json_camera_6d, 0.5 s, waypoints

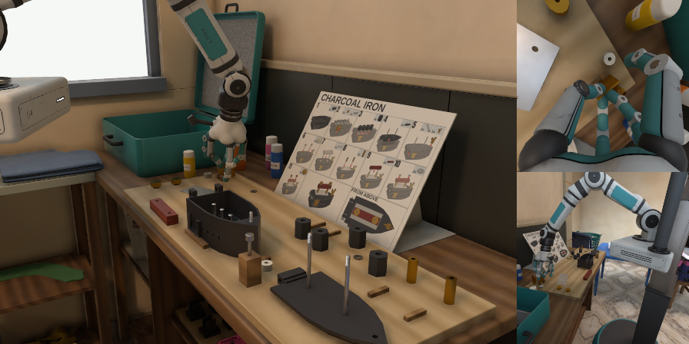R -98 -22 1339, -17 82 55, 86 -15 49, 3, tips 0 -6 145, 58 -19 147, 6 9 144, -7 9 144, -58 -19 147. Base. Camera 428, -1 -96 -29
{"arm": {"position": [-0.098, -0.022, 1.339], "rotation": [-0.490, -0.552, 0.674, 0.855, -0.155, 0.495], "gripper": 0.003, "thumb": [0.000, -0.006, 0.145], "index": [0.058, -0.019, 0.147], "middle": [0.006, 0.009, 0.144], "ring": [-0.007, 0.009, 0.144], "little": [-0.058, -0.019, 0.147]}, "base": [0.000, 0.000, 0.000]}

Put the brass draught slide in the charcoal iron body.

{"arm": {"position": [-0.099, -0.083, 1.318], "rotation": [-0.490, -0.552, 0.674, 0.855, -0.155, 0.495], "gripper": 0.001, "thumb": [0.000, -0.002, 0.141], "index": [0.058, -0.019, 0.146], "middle": [0.003, 0.004, 0.140], "ring": [-0.003, 0.004, 0.140], "little": [-0.058, -0.019, 0.146]}, "base": [0.000, 0.000, 0.000]}
